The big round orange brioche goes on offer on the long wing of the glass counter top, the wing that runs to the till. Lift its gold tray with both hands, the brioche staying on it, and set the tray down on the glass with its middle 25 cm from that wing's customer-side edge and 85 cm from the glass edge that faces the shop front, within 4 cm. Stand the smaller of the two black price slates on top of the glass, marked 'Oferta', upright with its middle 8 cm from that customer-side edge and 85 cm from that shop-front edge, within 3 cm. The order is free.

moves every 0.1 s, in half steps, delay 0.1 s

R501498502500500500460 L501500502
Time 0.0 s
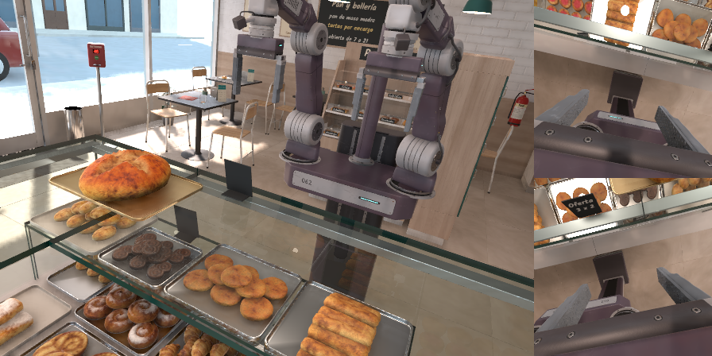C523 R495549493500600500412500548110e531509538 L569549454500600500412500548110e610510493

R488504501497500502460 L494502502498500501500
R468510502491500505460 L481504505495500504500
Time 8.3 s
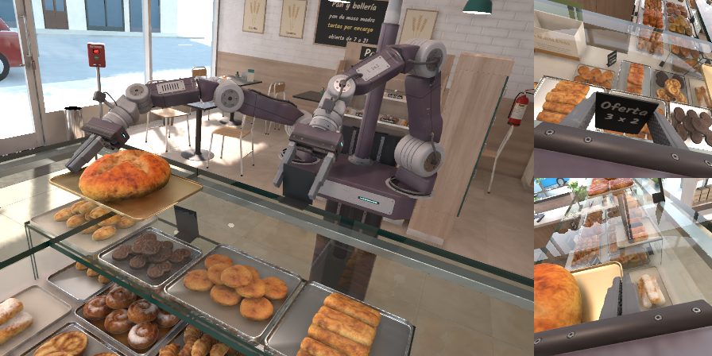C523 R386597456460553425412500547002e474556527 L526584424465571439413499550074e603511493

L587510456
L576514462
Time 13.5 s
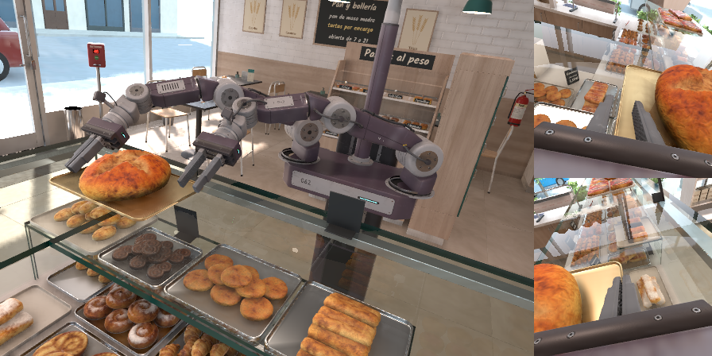C523 R386597456460553425412500548002e474555527 L462595440459550424412500547033e553555497

L506510501
L506508501
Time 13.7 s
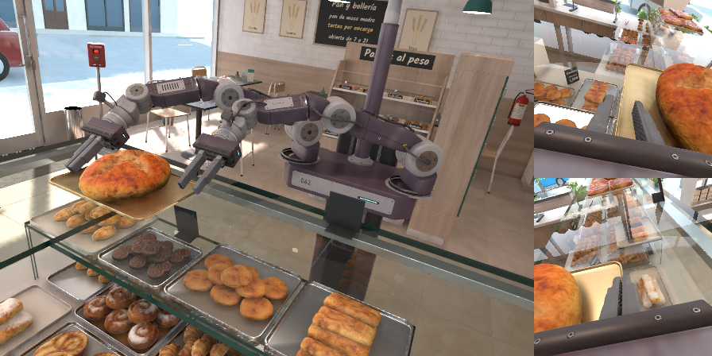C523 R386597456460553425412500548002e474555527 L462596440459550424412500547033e553555497

L506508501
L506510501
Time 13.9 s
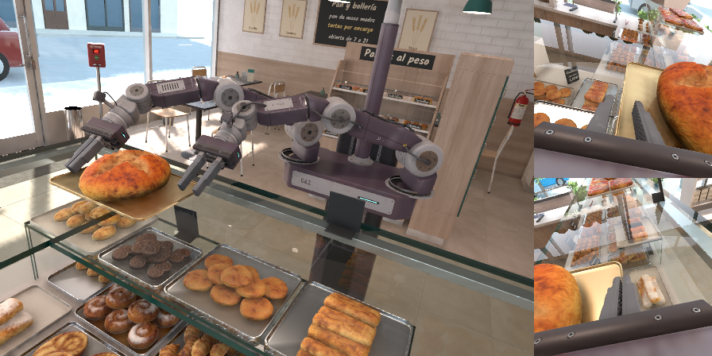C523 R386597456460553425412500548002e474555527 L462597440459550424412500547033e553556497

L506512501
L506498501
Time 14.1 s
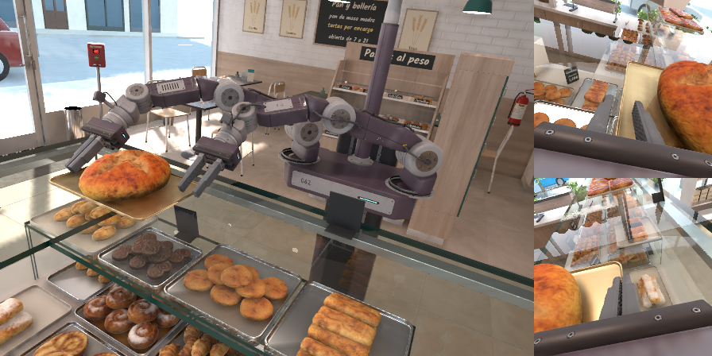C523 R386597456460553425412500548002e474555527 L462597440459550424412500547033e553556497

hold
hold
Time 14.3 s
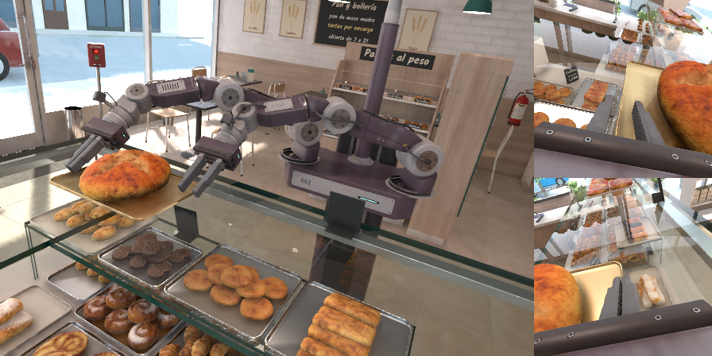C523 R386597456460553425412500548002e474555526 L462597440459550424412500547033e553555497

hold
hold
hold
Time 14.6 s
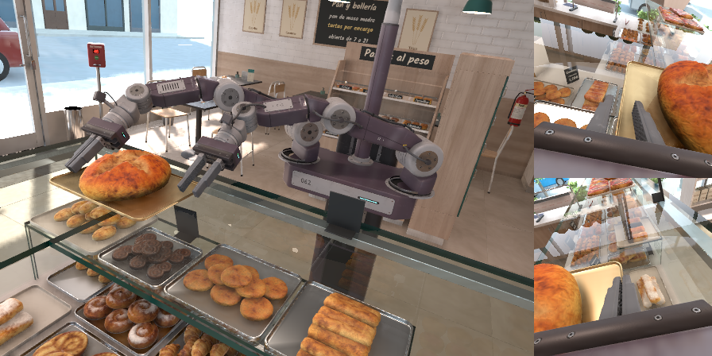C523 R386597456460553425412500548002e474555527 L462597440459550424412500547033e553556497

L505498504500500500467
hold
L506498501
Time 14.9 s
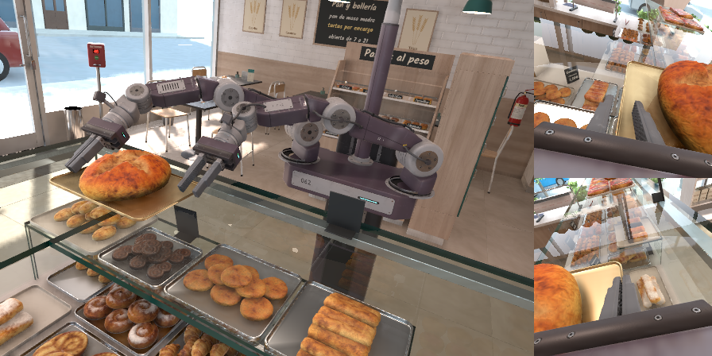C523 R386597456460553425412500548002e474555527 L462597440459550424412500547024e553556497

hold
hold
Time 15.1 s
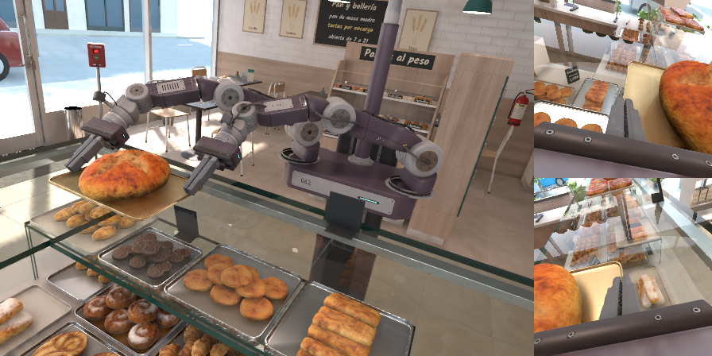C523 R386597456459553426412500548002e474555527 L462597440460550424412500547002e553555497

hold
R509490498 L506492501
R513482497 L509484498
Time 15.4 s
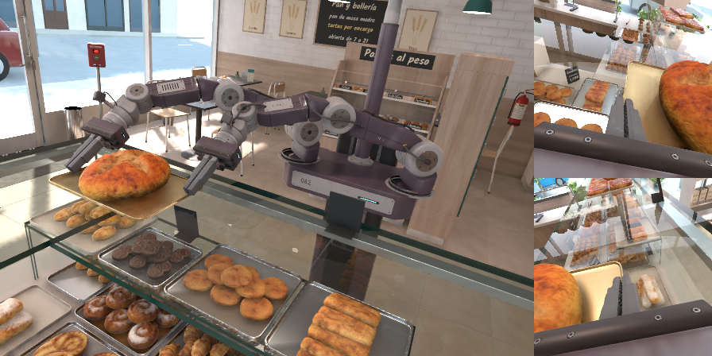C523 R386597456459553426412500548002e474555527 L462597440460550424412500547002e553555497

R516472495 L513472497
R519464495 L516466498
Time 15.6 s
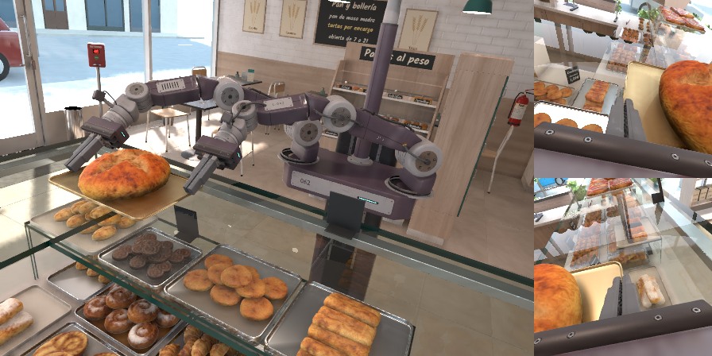C523 R386596456460554426412500548002e475554526 L462596440460551424412501547002e554554497

R517470499 L513472500
hold
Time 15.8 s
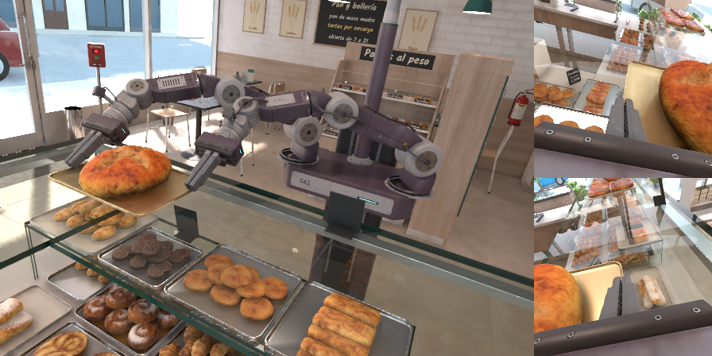C523 R387593455460554426412500548002e476552526 L463593439460551424412500547002e555552497

hold
hold
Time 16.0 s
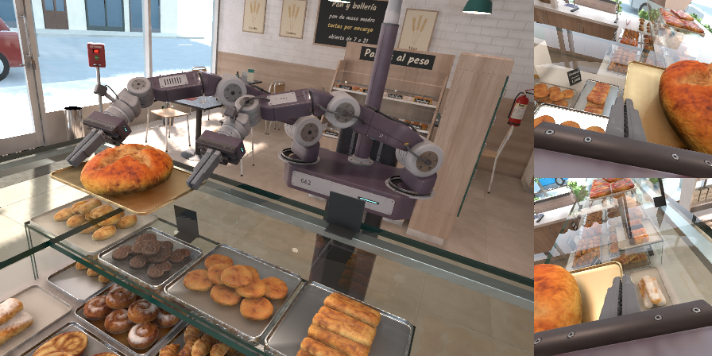C523 R387592455460554426412500548002e476551526 L464593439460551424412501547002e555551497

R512484496 L508484497
R521472491 L517472492
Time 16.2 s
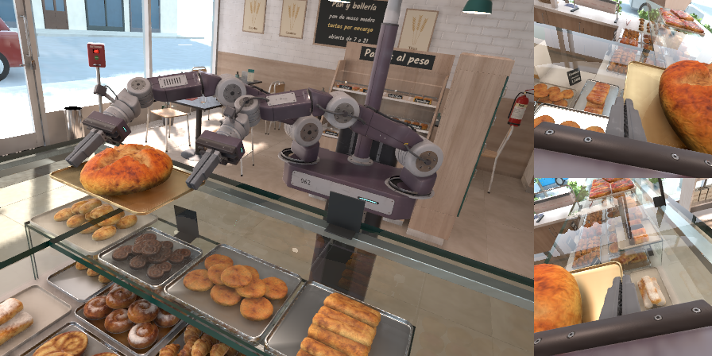C523 R387592455460554426412500548002e476551526 L464593439460551424412501547002e555550497

R533456484498500501500 L529458482
R543448477 L539450475
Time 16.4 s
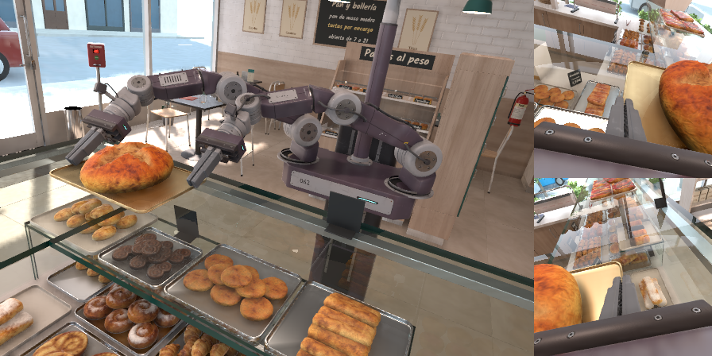C523 R388590454460554426412500548002e477549526 L465590438460551424412501547002e556549496

R555440463 L551444461500502503500
R562440453498502501500 L558442448
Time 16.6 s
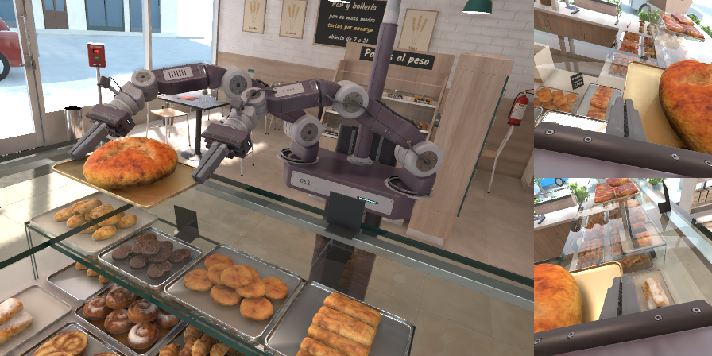C523 R394584450459553426412500548002e482542524 L470584433459551424412500548002e562540494

R567442443 L563444437498502501500
R571448438 L566448432
